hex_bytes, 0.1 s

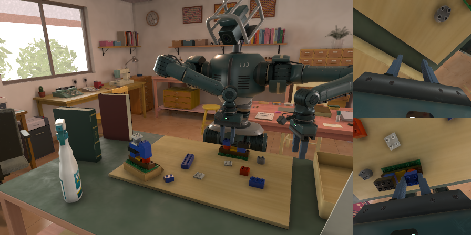R 212 395 929, -1 100 0, -89 -1 46, 30. L 445 388 778, 0 100 0, 9 0 100, 50. Base. Camera 474, -1 29 96, 100 3 0

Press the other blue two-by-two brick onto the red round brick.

8008007C0800800800FFF8008008008008008008C5800800800
